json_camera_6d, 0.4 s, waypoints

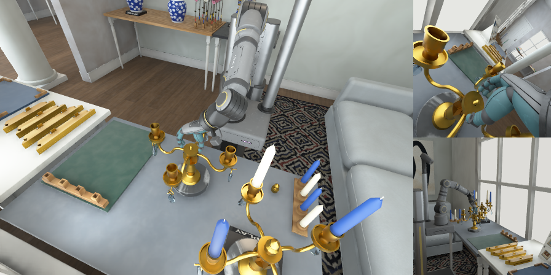R -52 28 632, -6 71 71, -93 -29 21, 50, tips 12 7 105, 21 69 105, 5 69 105. Base. Camera 656, 7 -71 -70
{"arm": {"position": [-0.052, 0.028, 0.632], "rotation": [-0.351, 0.648, -0.676, -0.934, -0.289, 0.209], "gripper": 0.050, "thumb": [0.012, 0.007, 0.105], "index": [0.021, 0.069, 0.105], "middle": [0.005, 0.069, 0.105]}, "base": [0.000, 0.000, 0.000]}

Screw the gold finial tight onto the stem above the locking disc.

{"arm": {"position": [-0.051, 0.018, 0.623], "rotation": [-0.343, 0.651, -0.677, -0.938, -0.283, 0.202], "gripper": 0.061, "thumb": [0.012, 0.002, 0.105], "index": [0.021, 0.076, 0.105], "middle": [0.005, 0.076, 0.105]}, "base": [0.000, 0.000, 0.000]}
